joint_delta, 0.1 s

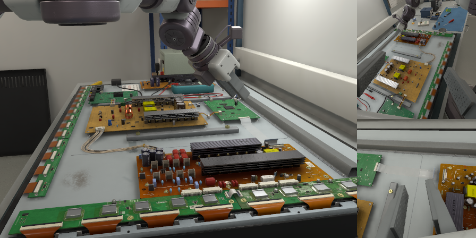R joints 90 93 -90 108 -53 -27 -61, 494 -595 177, 63 -30 -72, -41 -91 2, 30. L joints 104 47 -76 97 -46 56 -128, 471 50 445, -24 -89 -38, -84 39 -39, 104. Torso joints 701. Camera -208 -931 364, 77 57 -30, 59 -81 -2

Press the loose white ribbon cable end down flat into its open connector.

R490420501411438478599500 L500500500500500501500500
